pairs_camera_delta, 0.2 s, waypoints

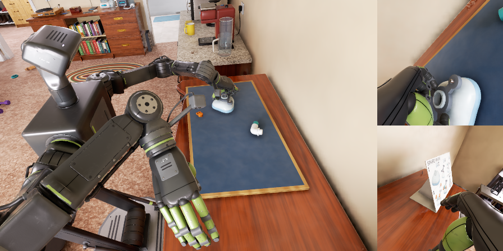R 28 162 423, 43 75 49, 17 47 -87, 96, tips 15 -12 123, 21 106 124, 4 106 125, -13 107 122, -28 104 102. L 169 -133 1043, 1 51 86, -95 27 -15, 34, tips 15 -14 110, 15 -81 111, 6 -45 63, -10 -43 56, -22 -41 51. Base. Camera 1619, -9 -75 -66

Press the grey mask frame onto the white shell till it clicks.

R: position x=+0 y=+0 z=+0 | L: position x=-1 y=-8 z=-9 rotation rx=-7.1 ry=-0.1 rz=-2.1 grip=+1 thumb thumb_x=+0 thumb_y=+0 thumb_z=+0 index index_x=+0 index_y=+0 index_z=+0 middle middle_x=+0 middle_y=+1 middle_z=+5 ring ring_x=+0 ring_y=+2 ring_z=+4 little little_x=+0 little_y=+0 little_z=+2 | base forward=+0 left=+0 turn_left=+0.0
